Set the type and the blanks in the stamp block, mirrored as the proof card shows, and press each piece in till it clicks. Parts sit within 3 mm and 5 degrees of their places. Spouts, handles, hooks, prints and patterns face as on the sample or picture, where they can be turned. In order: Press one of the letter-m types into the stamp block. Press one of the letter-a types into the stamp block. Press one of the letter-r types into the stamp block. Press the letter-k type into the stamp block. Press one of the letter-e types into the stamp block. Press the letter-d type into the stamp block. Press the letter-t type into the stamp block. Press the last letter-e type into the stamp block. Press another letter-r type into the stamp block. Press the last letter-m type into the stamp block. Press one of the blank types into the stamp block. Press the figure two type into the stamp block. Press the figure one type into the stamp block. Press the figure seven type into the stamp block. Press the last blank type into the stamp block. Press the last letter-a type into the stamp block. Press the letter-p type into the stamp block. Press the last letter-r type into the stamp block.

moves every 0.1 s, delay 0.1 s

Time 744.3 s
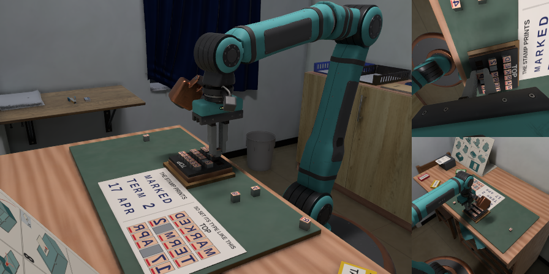C521 R503586448500600500412500453016

R500511500
R501511501
R501512501
R501514501
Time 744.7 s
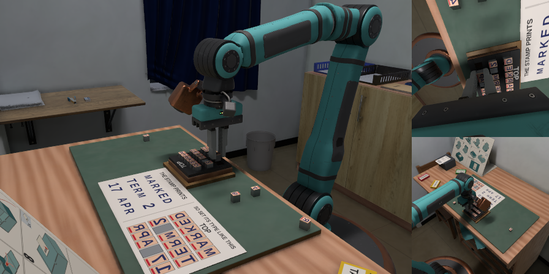C521 R503589448500600500412500453016

R501514501
R500513501
R500513501
R500512501
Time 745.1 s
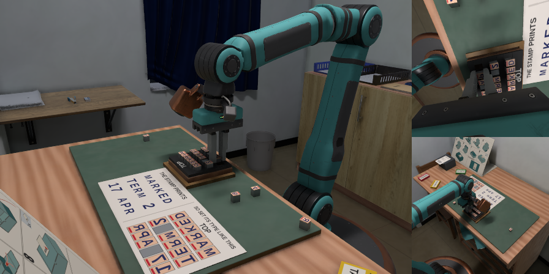C521 R503591448500600500412500453016

R500506501
R500500501
R500498501
hold
hold
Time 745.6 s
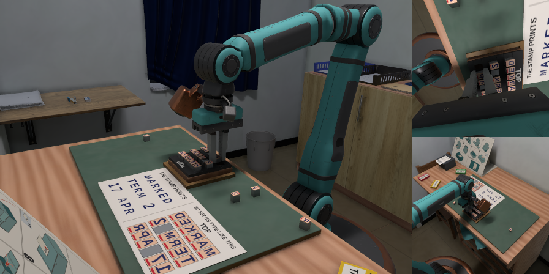C521 R503591448500600500412500453016

hold
R500499501500500501510
R500498501500500501506
R501493501
R502488500500499500500
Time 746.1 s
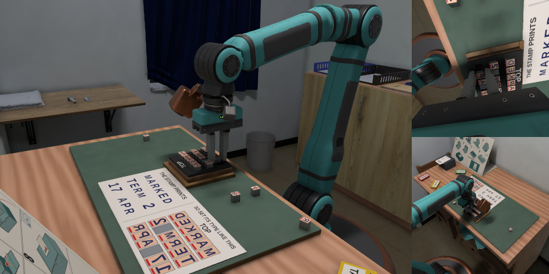C521 R503591448500600500412500453022

R505484494500494500500
R510484486500487500510
R520487472500473500500
R530491458500459500500
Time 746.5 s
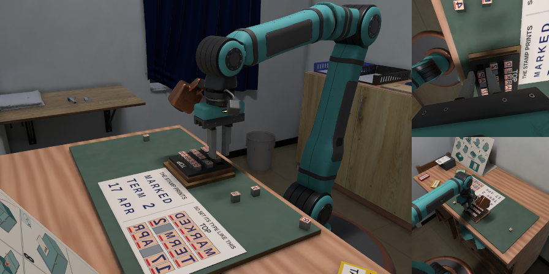C521 R506586444500600500418500443032

R539495444500446500500
R545498436500438500500
R548499431500434499500
R550499430499432499500
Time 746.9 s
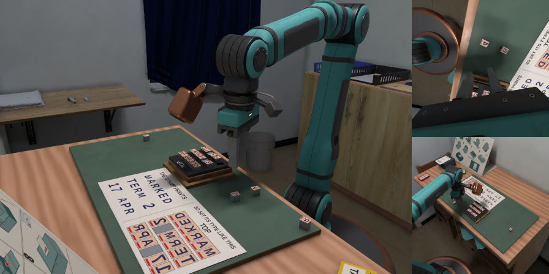C521 R516585429499600501456500410032

R550499429499432499500
R550500430499432499500
R548500433499435499500
R544502438499440499500
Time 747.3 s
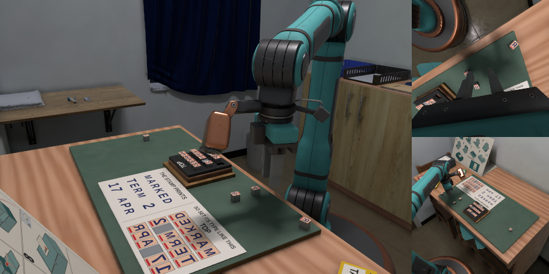C521 R531585407499600501527501404032

R535504450499452499500
R526508464499465499500
R515511480499480499500
R507514491499490499500
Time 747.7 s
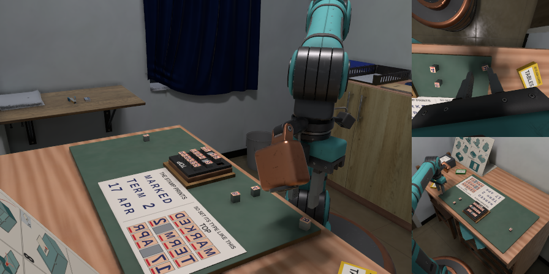C521 R542587391499600501573501431032

hold
R501506500
hold
hold
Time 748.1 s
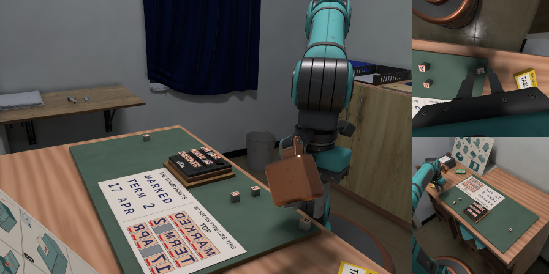C521 R542590390500600500575500434032

hold
R500506501
R500512501
R500517501
R500516501
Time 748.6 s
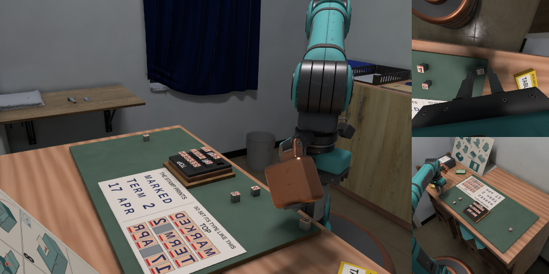C521 R542592390500600500575500434032

hold
R500505501
R500501501
hold
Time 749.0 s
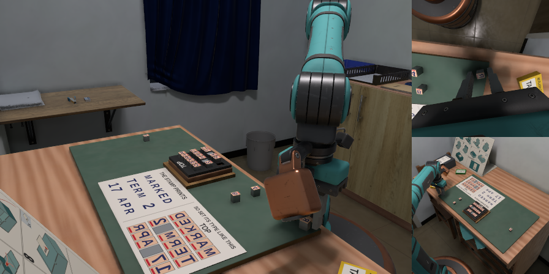C521 R542596390500600500575500434032

R500499501500500500469
hold
hold
hold
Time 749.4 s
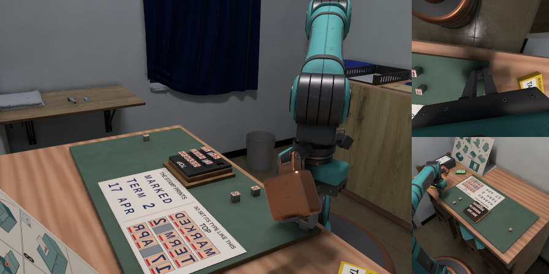C521 R542596390500600500575500433016

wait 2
R500491501
R500483502500501500500
R497472506500506500500
R492465514500514501500
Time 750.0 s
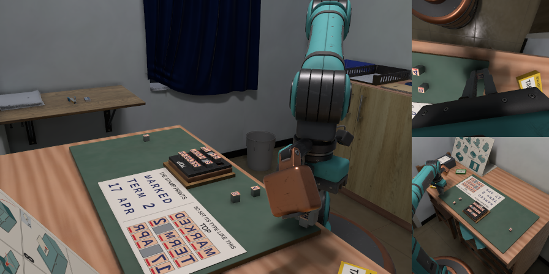C521 R542594390500600500574500433016

R482466528500528501500
R472471542500541500500
R463481554500554500500
R458489561500561500500
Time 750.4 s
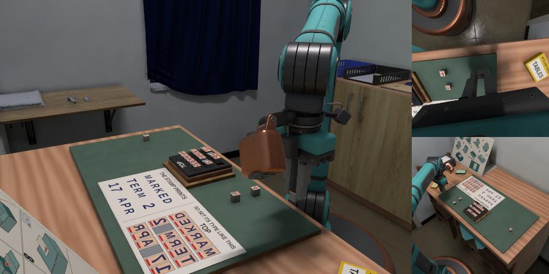C521 R537584398500600500551500414016

R455495565501566501500
R454498567501567501500
R454499568501568501500
R454500568501568501500
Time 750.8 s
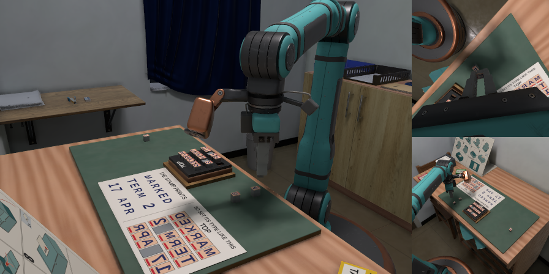C521 R523582418501600499485499401016

R456501565501565501500
R460502560501560500500
R468505548501548500500
R477508535501535500500
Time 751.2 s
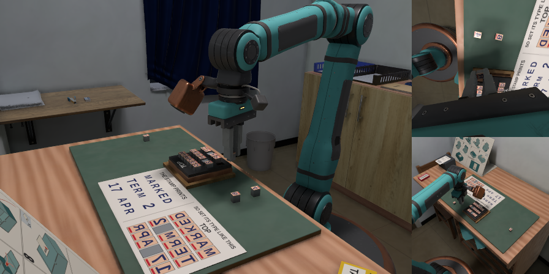C521 R510583437500600499426500433016

R486508521501520501500
R493508511501510501500
hold
hold
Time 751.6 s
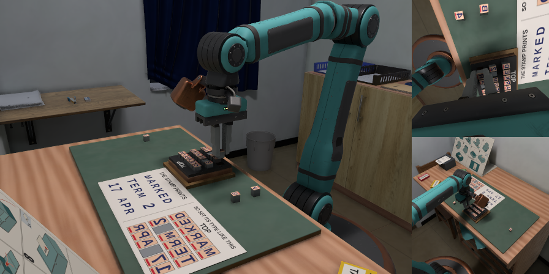C521 R505585444500600500412500452016

hold
hold
R501504501
R502508501
R502511501
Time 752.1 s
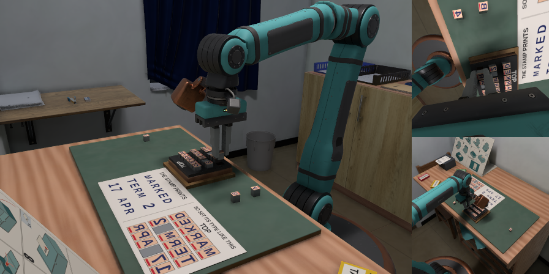C521 R505586444500600500412500453016

R501511500
R501512500
R500514500
R501514501
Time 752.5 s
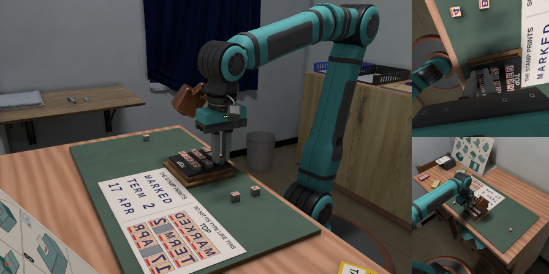C521 R505591444500600500412500453016

R501513501
R500513500
R500511500
R500505500
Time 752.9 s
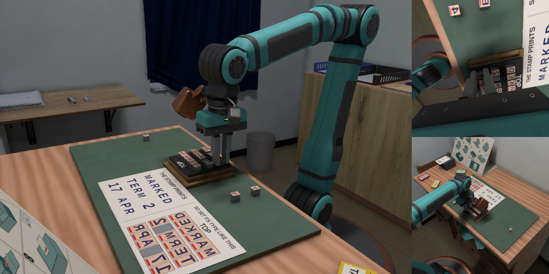C521 R505591444499600500412499453016

R500500500
R500498500
hold
hold
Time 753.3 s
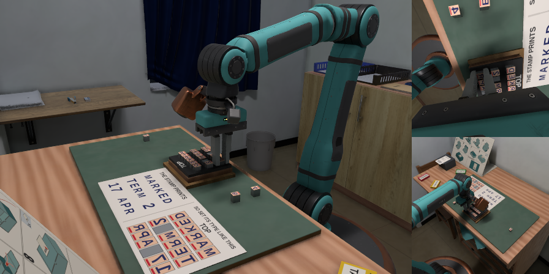C521 R505591444500600500412500453016

hold
R501499501500500500510
R501498501500500500506
R501493501
R500486501
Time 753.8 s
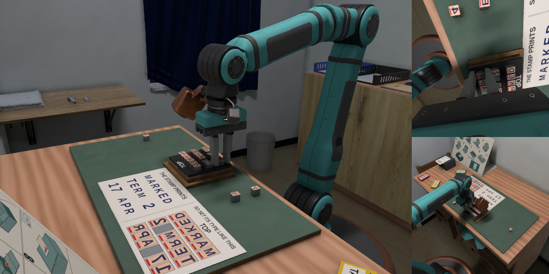C521 R505591444500600500412500453022

R499474500
R496463499500500500540
R492454496500500500540
R486449494500500500540
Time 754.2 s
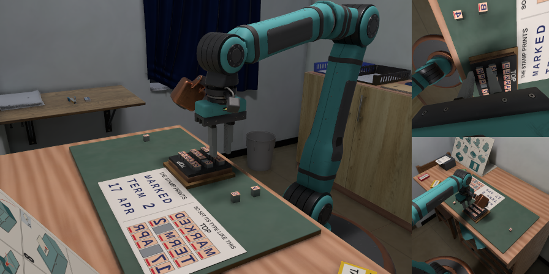C521 R505583444500600500412500453039

R483450493500500500536
R481454493
R485464494
R489474495
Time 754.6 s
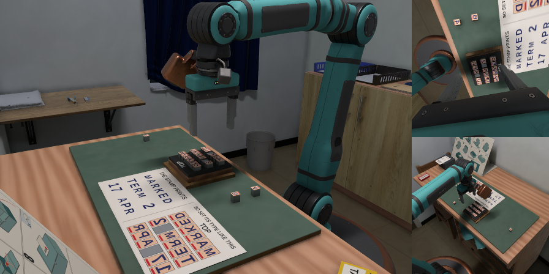C521 R499568442500600500412500453085

hold
R498492499
hold
hold
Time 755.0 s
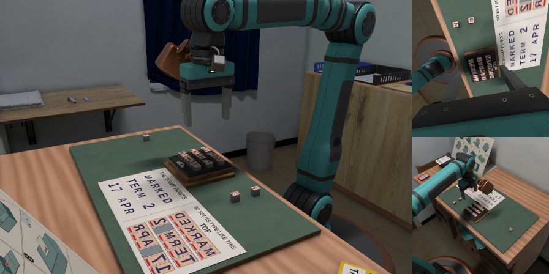C521 R497564440500600500412500453085

hold
hold
hold
hold
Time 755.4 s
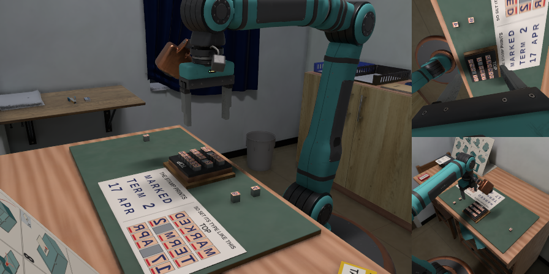C521 R497564440500600500412500453085

hold
hold
hold
hold
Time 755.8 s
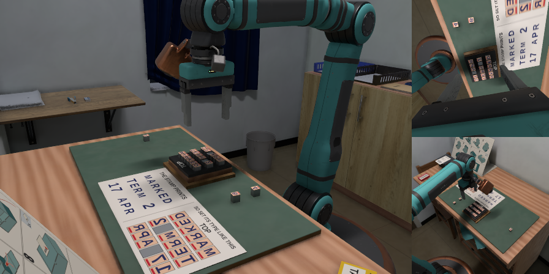C521 R497564440500600500412500453085

done
